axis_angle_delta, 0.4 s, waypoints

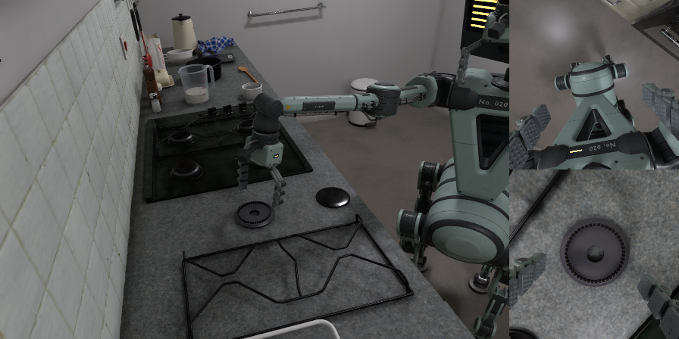R 741 -483 44, 20 -7 -98, -30 -95 0, 116. L 330 -50 261, 0 0 -100, 0 -100 0, 116. Camera 1359 -59 614, -69 -48 -54, -53 85 -7

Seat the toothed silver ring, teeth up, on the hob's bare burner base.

right position: 1.1 -0.4 0.1; rotation: -0.13 -0.58 0.80 6.8
left position: 0.0 0.0 0.0
